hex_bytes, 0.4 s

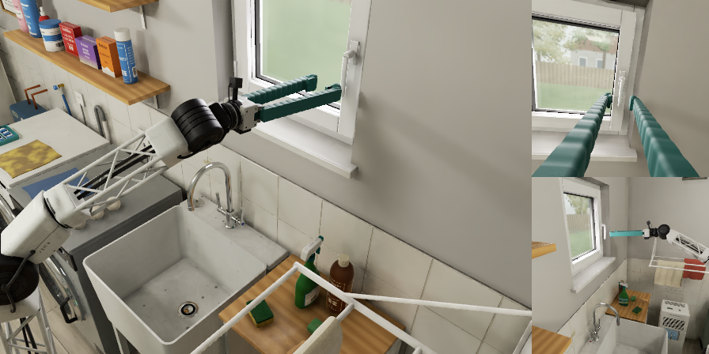R 151 531 1150, 74 9 67, 67 0 -74, 60. Camera 1300, 0 59 81, 100 0 0

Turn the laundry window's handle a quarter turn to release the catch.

7FB80CAE17F77F37F0D30
